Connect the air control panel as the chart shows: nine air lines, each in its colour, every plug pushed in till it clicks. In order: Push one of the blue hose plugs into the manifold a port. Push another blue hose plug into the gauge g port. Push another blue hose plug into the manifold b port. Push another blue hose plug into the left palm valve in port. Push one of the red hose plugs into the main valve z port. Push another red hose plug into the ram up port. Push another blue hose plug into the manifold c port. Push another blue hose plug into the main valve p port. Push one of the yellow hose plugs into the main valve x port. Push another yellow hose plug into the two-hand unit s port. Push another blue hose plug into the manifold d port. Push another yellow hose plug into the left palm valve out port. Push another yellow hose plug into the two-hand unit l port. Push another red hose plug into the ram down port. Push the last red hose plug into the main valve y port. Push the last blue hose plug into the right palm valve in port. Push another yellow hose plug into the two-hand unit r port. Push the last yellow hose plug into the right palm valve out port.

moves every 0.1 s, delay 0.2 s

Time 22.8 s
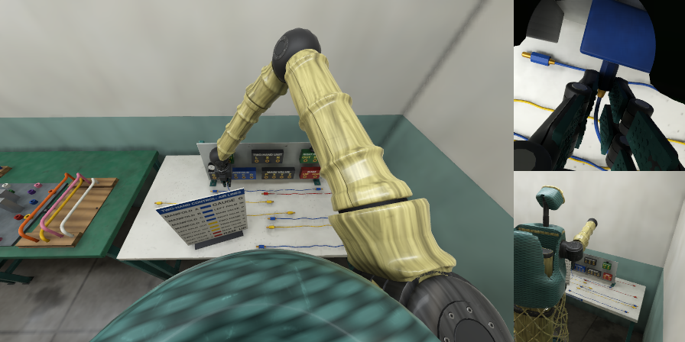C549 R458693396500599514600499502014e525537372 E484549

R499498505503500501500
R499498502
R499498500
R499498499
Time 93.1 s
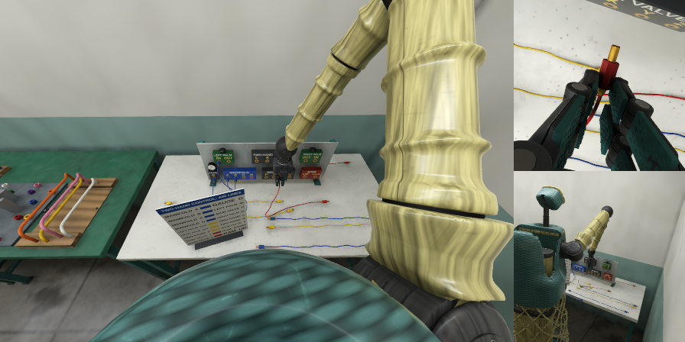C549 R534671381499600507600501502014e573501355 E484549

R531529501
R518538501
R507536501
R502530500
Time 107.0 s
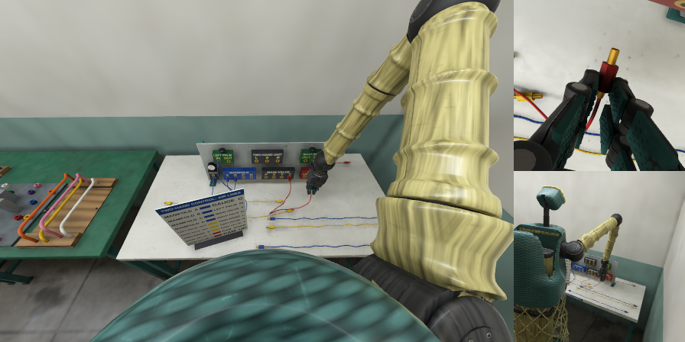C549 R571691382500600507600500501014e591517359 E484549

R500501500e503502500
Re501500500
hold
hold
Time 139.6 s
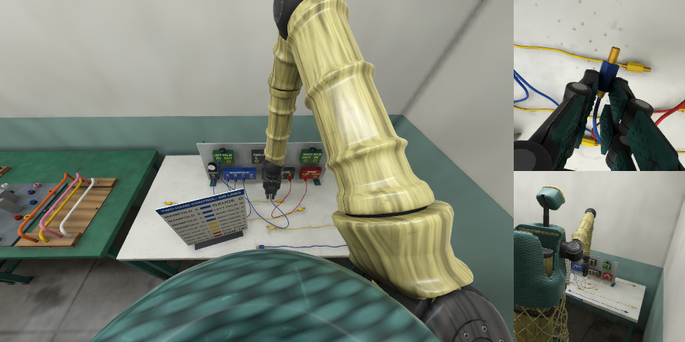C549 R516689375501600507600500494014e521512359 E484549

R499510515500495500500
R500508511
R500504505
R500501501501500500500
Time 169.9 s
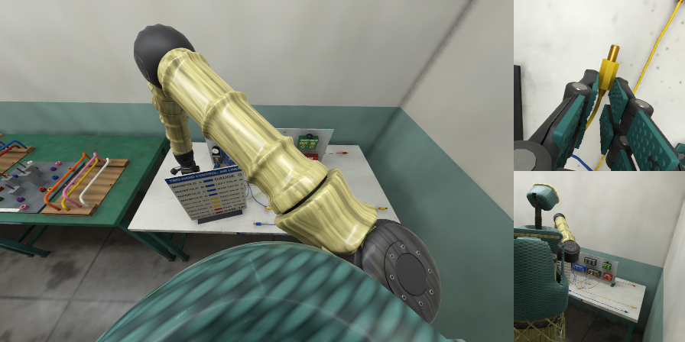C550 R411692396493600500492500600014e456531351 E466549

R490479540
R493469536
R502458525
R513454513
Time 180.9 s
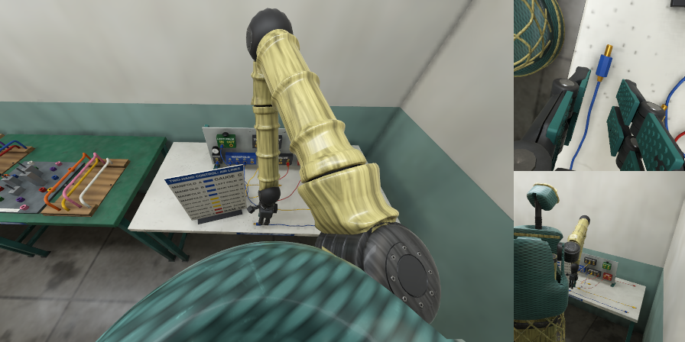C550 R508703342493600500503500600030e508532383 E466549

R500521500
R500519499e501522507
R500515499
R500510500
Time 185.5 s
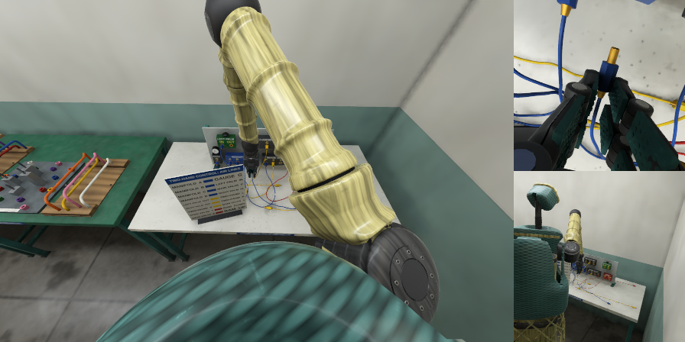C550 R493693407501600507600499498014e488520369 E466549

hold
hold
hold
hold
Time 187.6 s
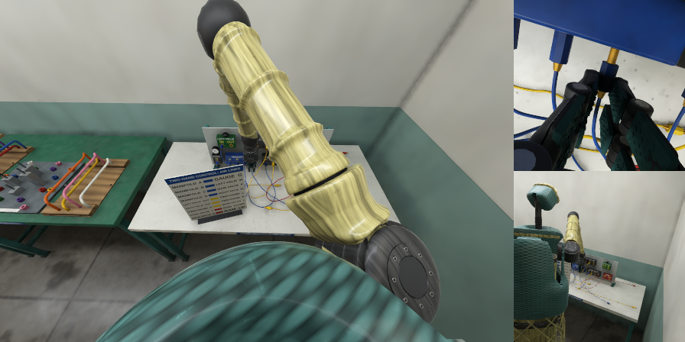C550 R492693420501600506600499497014e483526369 E466549

R499500506e500502501
Re500502501
hold
hold
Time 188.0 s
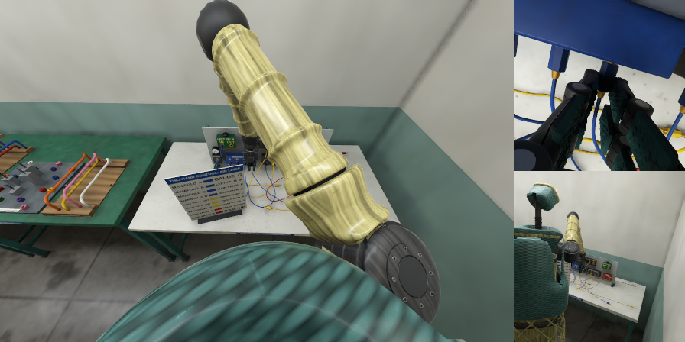C550 R492693421501600506600499497014e482526369 E466549

R500500503505500500500
R500499505508500500500
R500498507506499500500
R500497509
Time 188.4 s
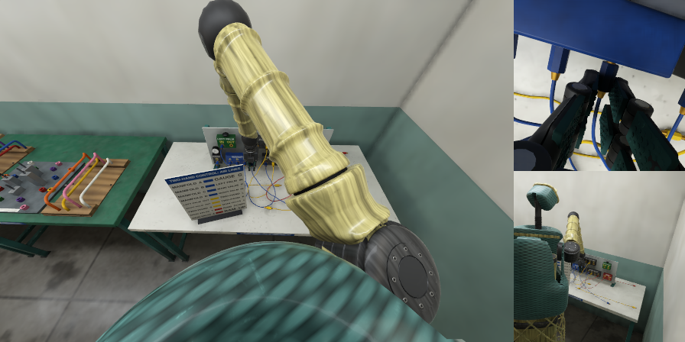C550 R492693422501599511600499497014e485525370 E466549

R500497511503500500500
R500498512
R500498510
R500498507
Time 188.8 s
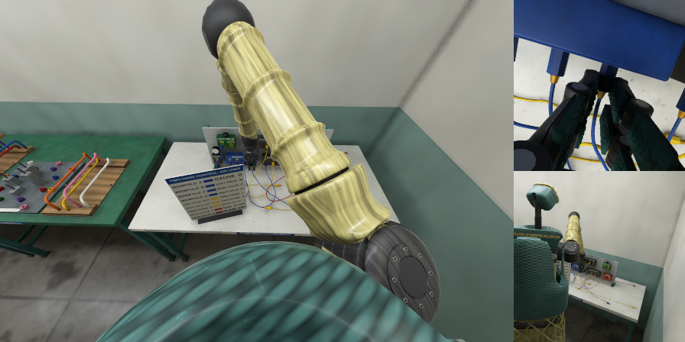C549 R492693423501599511600500498014e485526370 E466549

R500498504
R500498501
R500498499
R500498498
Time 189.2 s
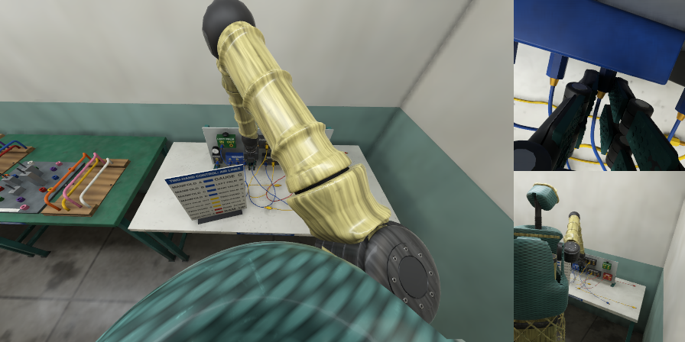C550 R492693423501599512600500498014e486525370 E466549

hold
hold
R500498498501500500516
hold
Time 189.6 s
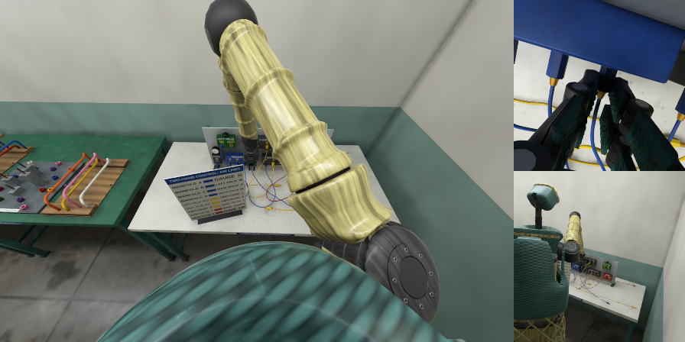C550 R492693422501599513600500498014e487525370 E466549

hold
hold
R499495497
R499487493
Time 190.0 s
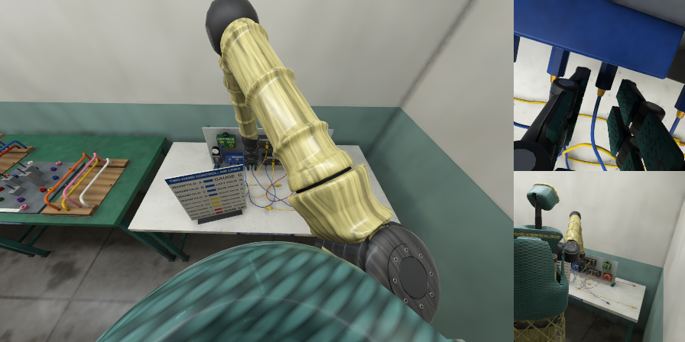C550 R492693422501599514600500498030e487524371 E466549

R500479489
R500475486
R499477488
R499484492
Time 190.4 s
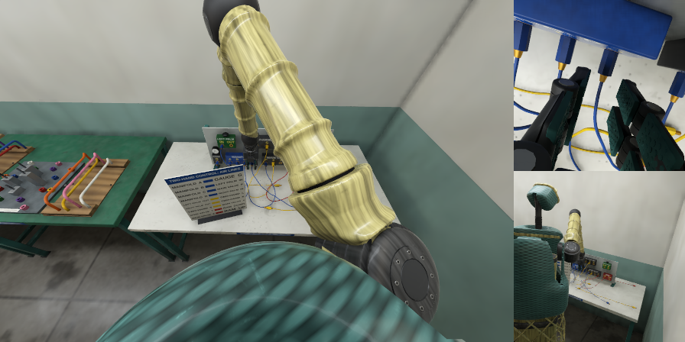C550 R492685418500599514600500498030e488516366 E466549

R500492496
hold
hold
hold
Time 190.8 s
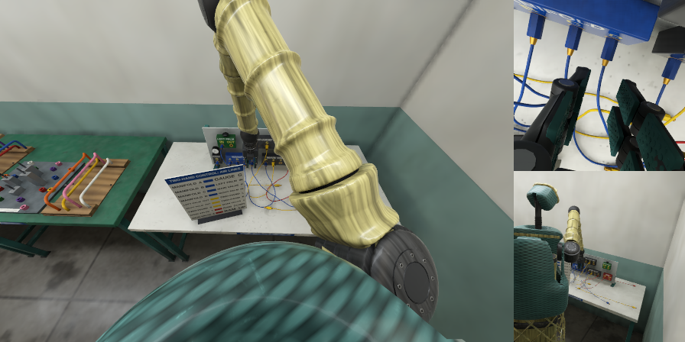C550 R492680416501599514600500498030e487512363 E466549

hold
hold
hold
Re507499503
hold
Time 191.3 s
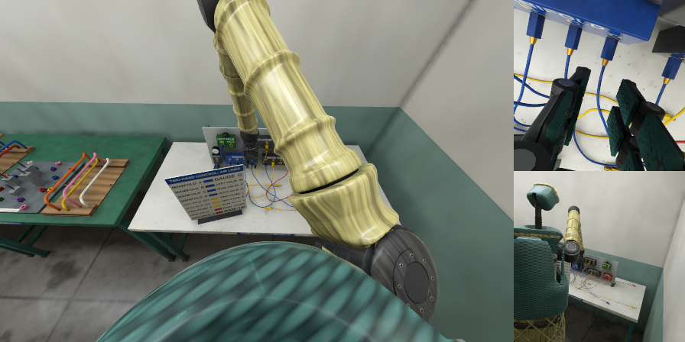C550 R492680416501599514600500498030e487512363 E466549

hold
hold
hold
R497495499500497500500
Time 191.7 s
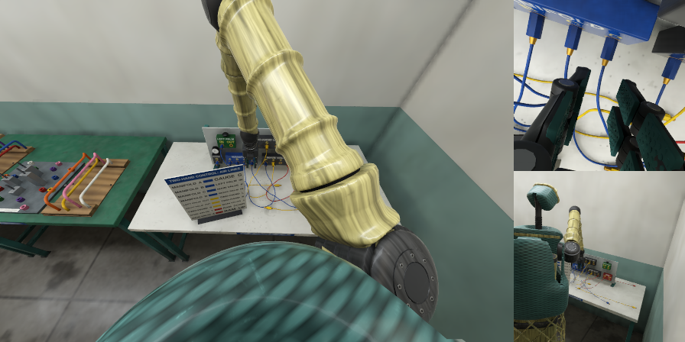C550 R492680416501599514600500498030e489511364 E466549

R493490499500493500500
R489484499499488500500
R486480499499484500500
R484478499500483500500
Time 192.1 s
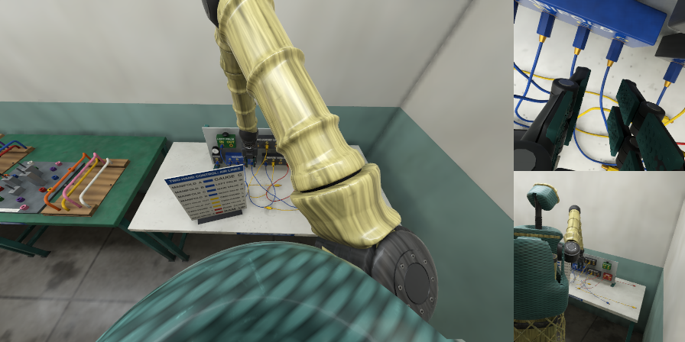C550 R489676416499599513600500509030e489508362 E466549

R484478498499482500500
R484477499499482500500
R484477499499482500500
R483478499499482500500
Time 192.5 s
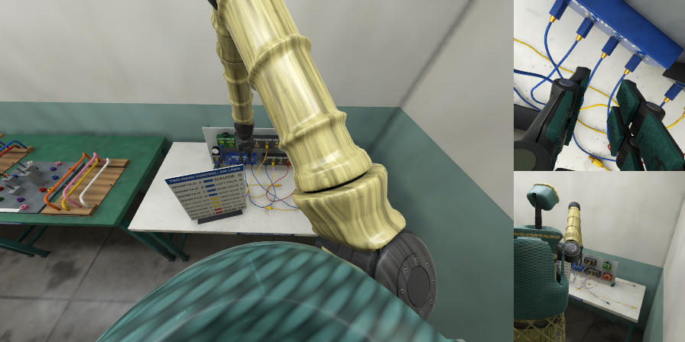C550 R482667415496599512594500535030e491501357 E466549

R482479499500482500500
R481480499500482499500
R480481499499482499500
R478483498499482500500
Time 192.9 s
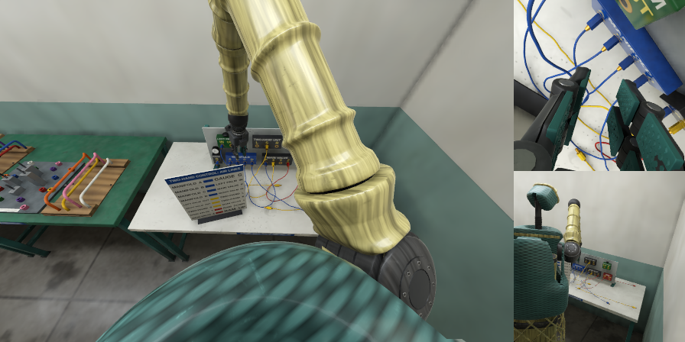C550 R475657415493599510580499560030e492495352 E466549

R476486498499482500500
R475489499500482500500
R474491499500482500500
R473493498499482499500
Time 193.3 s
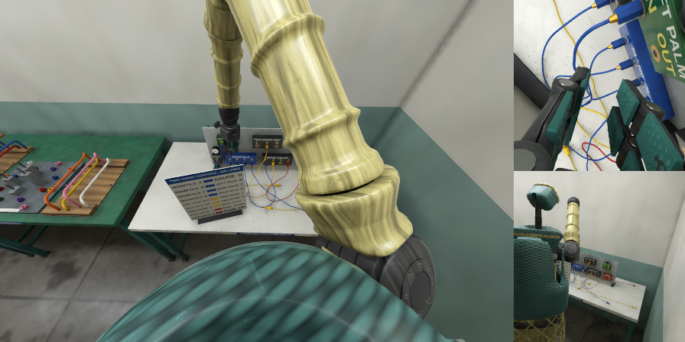C550 R464651414492599507560500580030e492492350 E466549

R473495498499482499500
R473497498500482500500
R473499499500482500500
R473500499500482500500
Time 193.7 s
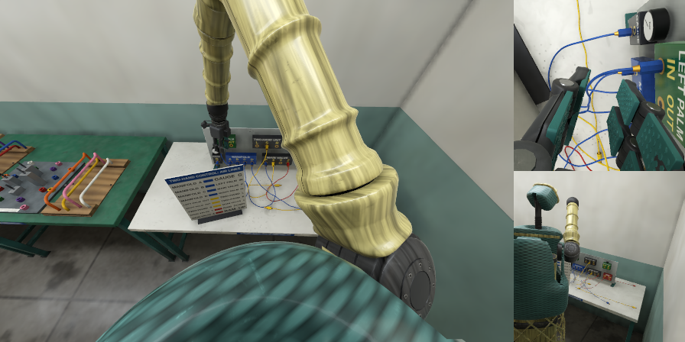C550 R452649413492600503535500594030e490493350 E466549

R472500498500482500500
R473500498500482500500
R472499498500482499500
R473499498500482499500e490509501
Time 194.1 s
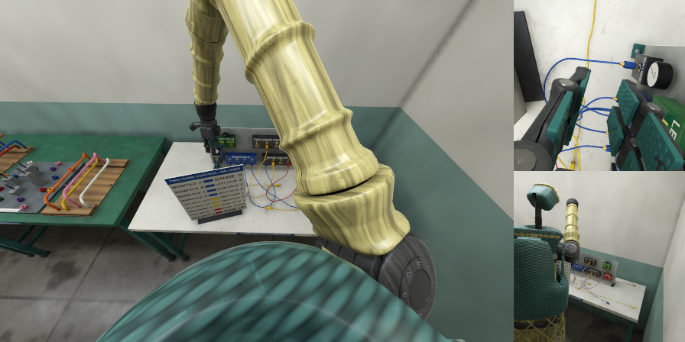C550 R440649413492600501508500600030e488497351 E466549

R473500497500483500500e491509502
R473501498500483500500
R474501499500484500500
R475504499500487500500
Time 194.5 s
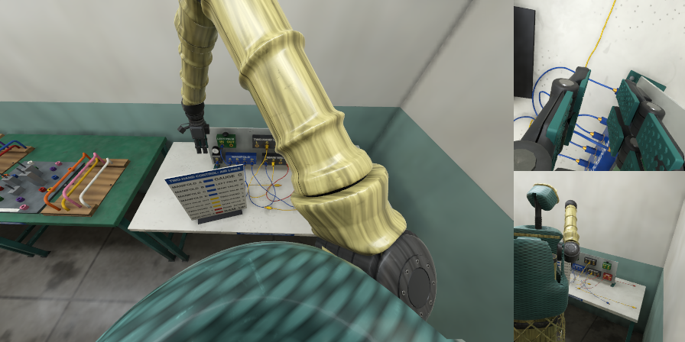C550 R428648412493600499481500598030e484501352 E466549

R473507498500490500500
R466513498501495500500
R459521497
R459531497
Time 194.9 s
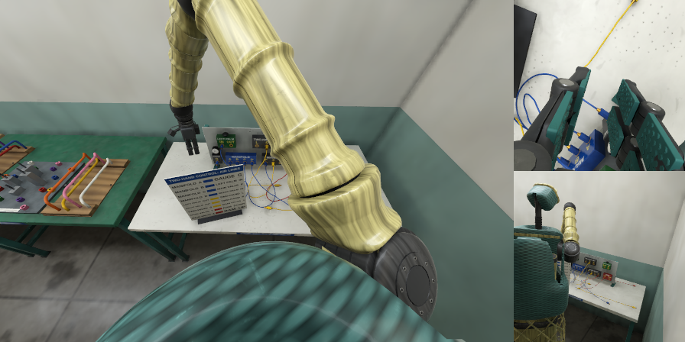C550 R415652411494600498466500594030e477508354 E466549

R464538498
R468541499500500501500
R469542499
R470543498
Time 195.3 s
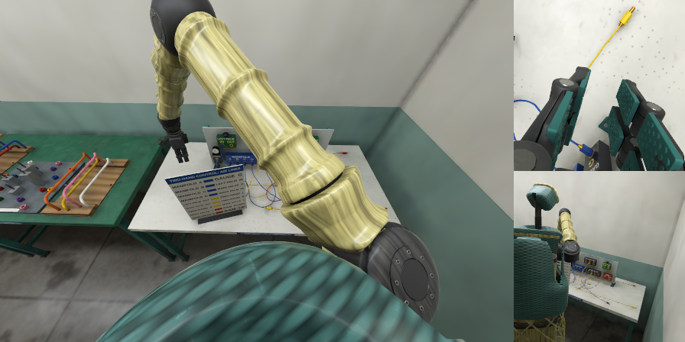C550 R399668411494600497466500594030e465525355 E466549

R470544497
R471543498e476547497
R474541499e479546496
R479535499e486540498
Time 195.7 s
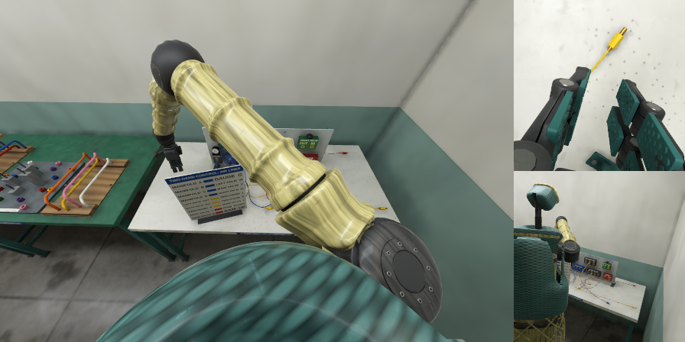C550 R385687410494600497466501594030e455546355 E466549

R484529499
R491521499
R497514500
R499506500
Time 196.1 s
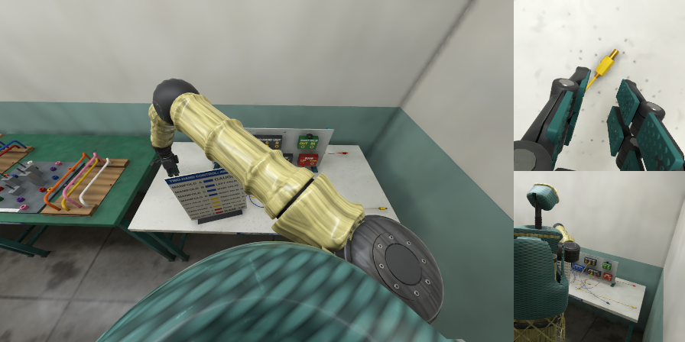C550 R378700409494600497466501594030e450561355 E466549

hold
hold
hold
R502507501500499500512
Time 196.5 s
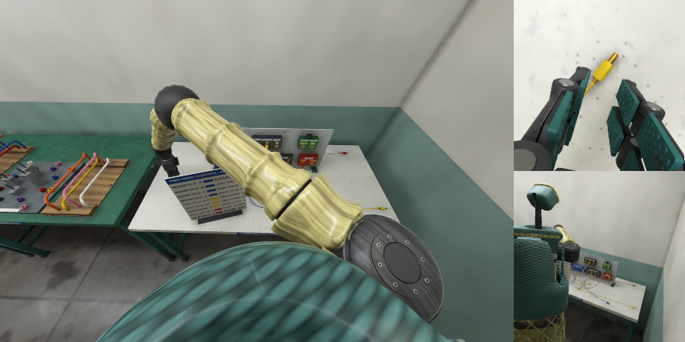C550 R378702409493600498466500594030e450562355 E466549

R503515501
R503521501
R502521501
R502520500
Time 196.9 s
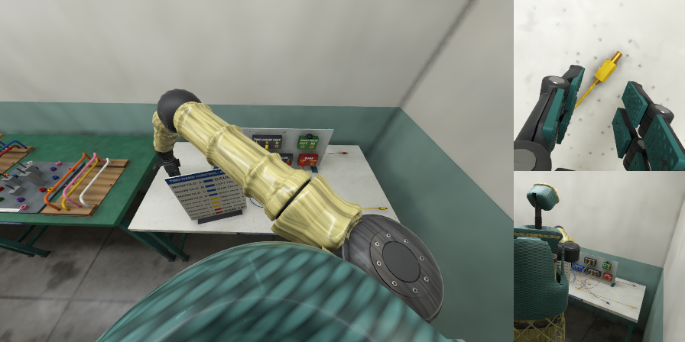C550 R379707410493600497465500594042e450567356 E466549

R501515500
R501511500
R500507500
R500504500
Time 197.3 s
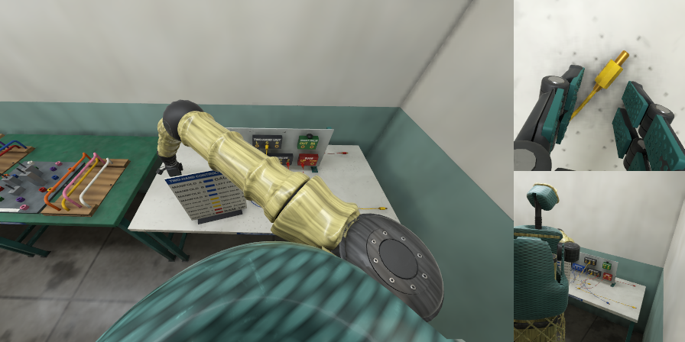C550 R379715410493600497465500594042e450574356 E466549

hold
hold
R500499500500500500460
R500500500500500500460
R500500500500500500460
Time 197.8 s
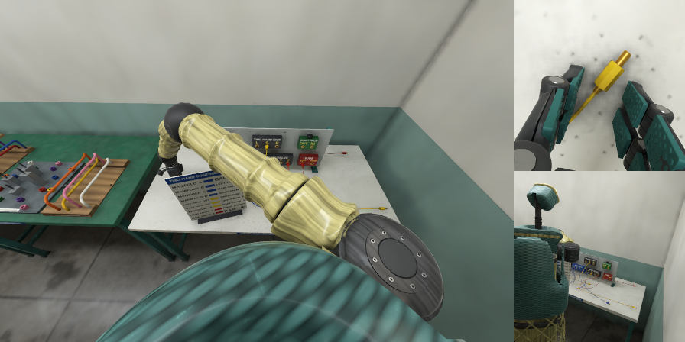C550 R379716410493600498465500594042e450575356 E466549

R500500499500500500474
hold
hold
hold
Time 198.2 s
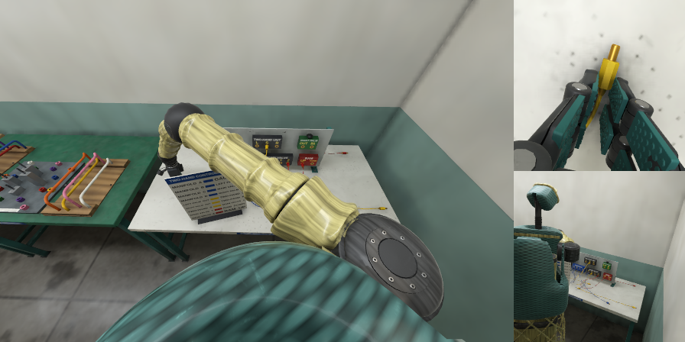C550 R379716410493600497465500594014e450575356 E466549

hold
R500490500
R500478500
R499465500
R498457500
R496453501
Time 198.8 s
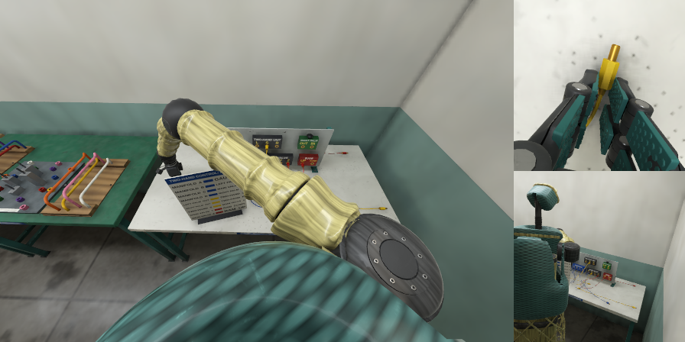C550 R379709410493600498465500594014e450566356 E466549

R495453501
R495453501
R495453501
R495453501
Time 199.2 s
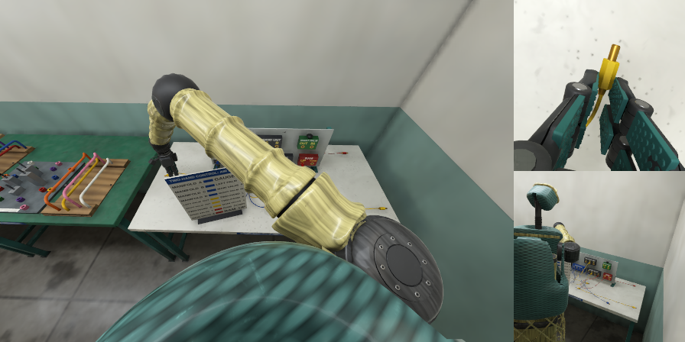C550 R377689410493600498465499594014e452550354 E466549

R494453501e502471490
R494453501
R494453501
R495453501
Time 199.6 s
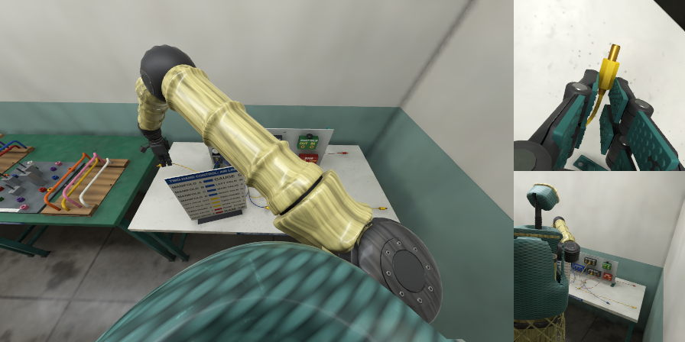C550 R375668411493600498465500594014e453536350 E466549

R496453501
R495453501
R495453501
R495453501
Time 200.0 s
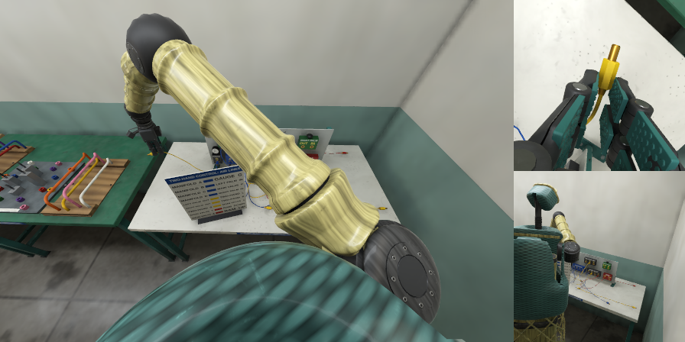C550 R373647411493600498465500594014e456525347 E466549

R495453501
R495453501
R495453500
R494453500
